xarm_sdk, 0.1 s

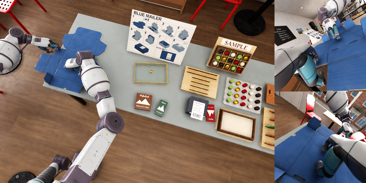R 735 129 799, -1 1 -100, -2 100 1, 22, tips 24 29 131, 25 89 133, 9 54 89. L 845 343 796, 13 -38 -92, -30 87 -40, 26, tips 24 -26 133, 25 -90 135, 9 -55 93. Base. Camera 377 -411 1936, 29 6 -96, 29 -96 2
right.set_servo_cartesian([734.8, 129.5, 799.4, 179.4, -0.6, -178.8])
right.set_gripper_position(160)
right.move_thumb(24.5, 28.7, 131.2)
right.move_index(25.5, 88.8, 132.5)
right.move_middle(8.8, 54.3, 88.7)
left.set_servo_cartesian([845.3, 343.0, 795.7, -156.3, -0.3, -161.2])
left.set_gripper_position(183)
left.move_thumb(24.1, -26.2, 133.0)
left.move_index(25.1, -89.8, 135.1)
left.move_middle(8.7, -54.6, 93.1)
base.move(0.0, 0.0, 0.0)

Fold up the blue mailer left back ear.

right.set_servo_cartesian([733.1, 128.0, 784.7, 179.4, -1.0, -178.8])
right.set_gripper_position(177)
right.move_thumb(24.2, 26.9, 133.4)
right.move_index(25.2, 89.3, 134.6)
right.move_middle(8.8, 54.3, 89.3)
left.set_servo_cartesian([848.2, 319.8, 791.7, -156.1, -0.1, -160.7])
left.set_gripper_position(184)
left.move_thumb(24.3, -26.8, 133.4)
left.move_index(25.3, -89.2, 135.1)
left.move_middle(8.7, -54.6, 93.2)
